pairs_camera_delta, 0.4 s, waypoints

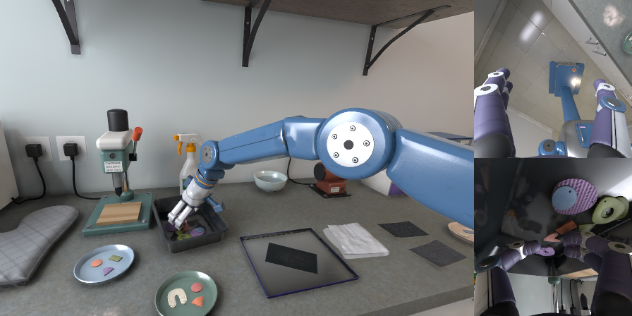R -152 175 667, -46 77 43, -40 25 -88, 32, tips 0 -26 129, 12 22 130, -12 23 131. L -234 60 4, -4 96 29, 56 -21 80, 126, tips 0 75 145, 12 -74 147, -12 -74 147. Camera 380, 5 -96 -29

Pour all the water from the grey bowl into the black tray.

R: position x=+0 y=-7 z=-2 grip=+1 thumb thumb_x=+0 thumb_y=+1 thumb_z=+0 index index_x=+0 index_y=+1 index_z=+0 middle middle_x=+0 middle_y=+0 middle_z=+0 | L: position x=+0 y=+0 z=+0 rotation rx=+0.0 ry=+0.0 rz=+0.1
